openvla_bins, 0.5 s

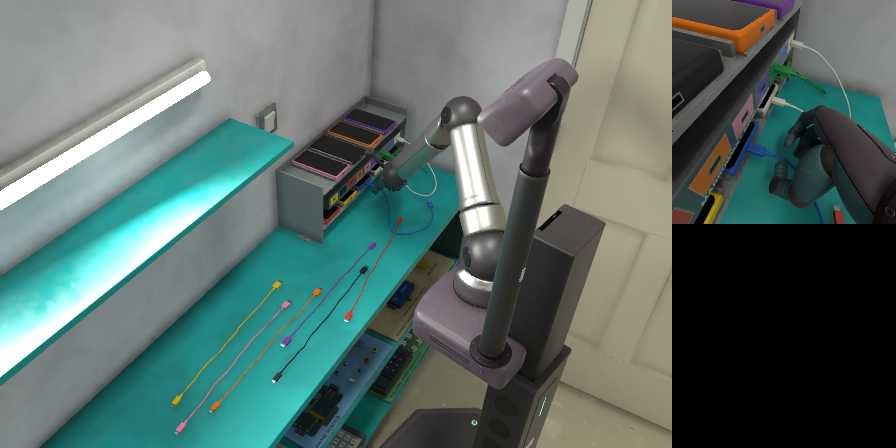R 139 -115 2167, -41 49 77, 56 -53 64, 10, tips 17 29 106, 17 65 108, 6 43 75, -10 40 66, -22 39 60. Base. Camera 2165, 1 -77 -64

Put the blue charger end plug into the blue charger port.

174 133 118 126 170 161 37 128 128 128 128 128 128 128 128 128 128 128 128 128 128 128 128 128 128
